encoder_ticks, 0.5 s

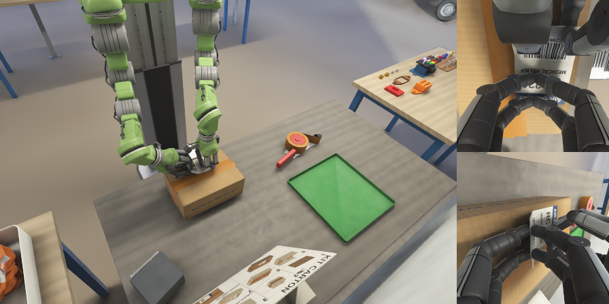R joints 13 -7 57 61 109 -147 -23, 502 -113 131, 2 72 -69, 2 69 72, 0, tips 18 -9 144, 18 4 143, -18 4 143, -18 -9 144. L joints -28 8 72 26 49 -133 76, 518 -42 118, 1 -1 -100, -100 3 -1, 0, tips 19 8 143, 18 -4 143, -18 -5 143, -18 6 143. Torso joints 653. Base. Camera 1091 -368 910, -54 41 -73, 54 84 7
2197,1967,2694,2742,3287,378,1789,0,18,-9,144,18,4,143,-18,4,143,-18,-9,144,1725,2136,2873,2341,2611,533,2910,0,19,8,143,18,-4,143,-18,-5,143,-18,6,143,653,0,0,2048

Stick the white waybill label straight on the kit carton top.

2207,1838,2697,2940,3105,560,1843,6,18,-12,146,18,10,146,-18,10,146,-18,-11,146,1722,2138,2848,2344,2592,551,2904,0,19,5,143,18,0,141,-18,1,141,-18,0,141,652,0,0,2048
